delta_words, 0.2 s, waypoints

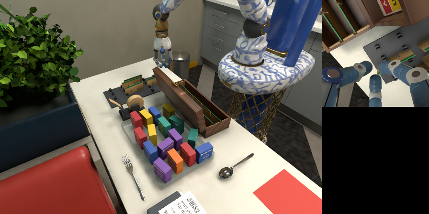R -7 511 925, 1 100 -1, -86 2 51, 11, tips 0 -14 147, 12 7 147, -12 7 147. Base. Camera 674, -3 66 75, 100 4 0

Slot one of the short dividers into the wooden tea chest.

R left 49 down 42 away 47 tipaway 1 cw 24 tipleft 1 close 1t500500500i499501500m500500500 B500500500
